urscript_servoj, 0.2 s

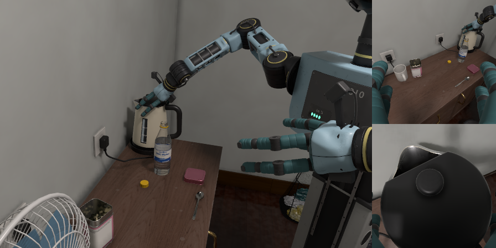R joints 57 122 -87 112 -126 47 -7, 273 -688 194, 22 -56 -80, -93 -38 1, 112, tips 19 -80 122, 19 80 122, -19 80 122, -19 -80 123. L joints 49 45 -23 108 -70 72 -123, 481 88 449, 15 -92 -35, -99 -17 1, 112, tips 19 66 131, 19 -66 131, -19 -66 131, -19 66 131. Torso joints 766. Camera 864 367 679, -54 -73 -42, -82 56 8
servoj([0.9954, 2.1280, -1.5241, 1.9513, -2.1966, 0.8209, -0.1305]) # right
rq_move(0) # right
set_thumb([0.019, -0.080, 0.122]) # right
set_index([0.019, 0.080, 0.122]) # right
set_middle([-0.019, 0.080, 0.122]) # right
set_ring([-0.019, -0.080, 0.123]) # right
servoj([0.8615, 0.7870, -0.4008, 1.8845, -1.2177, 1.2542, -2.1381]) # left
rq_move(0) # left
set_thumb([0.019, 0.066, 0.131]) # left
set_index([0.019, -0.066, 0.131]) # left
set_middle([-0.019, -0.066, 0.131]) # left
set_ring([-0.019, 0.066, 0.131]) # left
set_torso([0.766])

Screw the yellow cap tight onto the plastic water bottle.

servoj([0.9965, 2.1719, -1.4921, 2.0032, -2.1723, 0.8491, -0.1444]) # right
set_thumb([0.019, -0.081, 0.122]) # right
set_index([0.019, 0.081, 0.122]) # right
set_ring([-0.019, -0.080, 0.122]) # right
servoj([0.8605, 0.7879, -0.3996, 1.8853, -1.2167, 1.2543, -2.1383]) # left
